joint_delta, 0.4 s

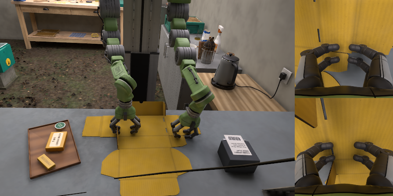R joints -12 15 51 26 34 -109 -45, 600 -92 1, 6 0 -100, -2 100 0, 45, tips 19 -31 130, 18 30 130, -18 31 130, -18 -31 131. L joints 2 42 21 23 48 -116 -51, 625 178 2, -13 -18 -98, -5 98 -17, 20, tips 18 18 131, 18 -18 130, -18 -18 131, -18 17 129. Torso joints 723. Base. Camera 1347 -79 674, -84 9 -54, 7 100 6

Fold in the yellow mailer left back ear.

R499498474505482535488529t500490506i500518507m500500500r500500500 L495519480491494512497499t500500500i500499501m500500500r500499501 T498 B500500500
